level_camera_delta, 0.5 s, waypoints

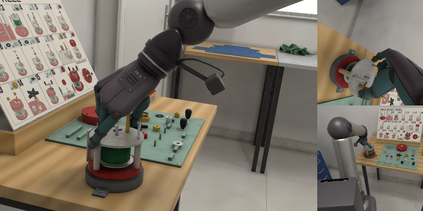R -60 246 616, -25 84 48, -66 21 -72, 56, tips 15 0 124, 15 96 126, 6 45 62, -10 43 56, -22 42 51. Base. Camera 339, 3 29 96, 100 -8 0

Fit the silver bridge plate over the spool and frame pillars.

R500467500500500500501t500500500i500500500m500501501r500500500l501499501 B500500500
